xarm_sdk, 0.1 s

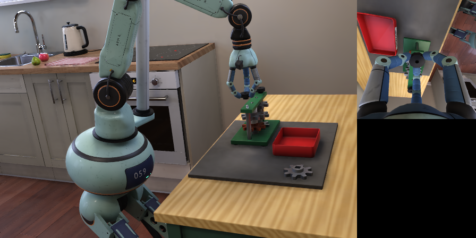R 377 200 206, 0 0 -100, -99 15 0, 30, tips 0 -22 146, 21 12 146, -20 12 147. Base. Camera 1054 -973 587, -61 73 -31, 79 60 -12
arm.set_servo_cartesian([376.5, 199.9, 206.4, -180.0, 0.3, -98.6])
arm.set_gripper_position(179)
arm.move_thumb(0.0, -21.9, 146.3)
arm.move_index(20.9, 11.9, 146.4)
arm.move_middle(-19.7, 11.7, 146.7)
base.move(0.0, 0.0, 0.0)

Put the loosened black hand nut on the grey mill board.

arm.set_servo_cartesian([386.6, 182.8, 200.4, -180.0, 0.3, -125.1])
arm.set_gripper_position(87)
arm.move_thumb(0.0, -11.9, 142.3)
arm.move_index(6.9, 4.9, 139.4)
arm.move_middle(-5.7, 4.7, 139.7)
